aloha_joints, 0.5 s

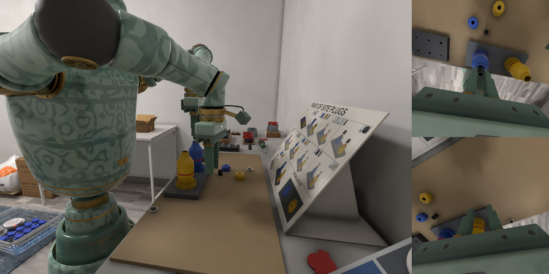R joints 108 30 -105 101 122 -93 108, 491 -118 111, 0 -1 -100, -17 -99 1, 29. L joints 124 23 -111 117 129 -83 111, 403 63 163, 0 -1 -100, 0 -100 1, 15. Torso joints 271. Camera 572 -614 303, -19 96 -22, 98 19 -1
[2.170, 0.394, -1.942, 2.037, 2.260, -1.451, 1.940, 0.13, 1.884, 0.517, -1.837, 1.769, 2.128, -1.625, 1.887, 0.27, 0.271]

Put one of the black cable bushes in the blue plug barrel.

[2.149, 0.390, -1.952, 2.037, 2.229, -1.437, 1.943, 0.00, 1.884, 0.517, -1.837, 1.769, 2.128, -1.624, 1.888, 0.27, 0.271]
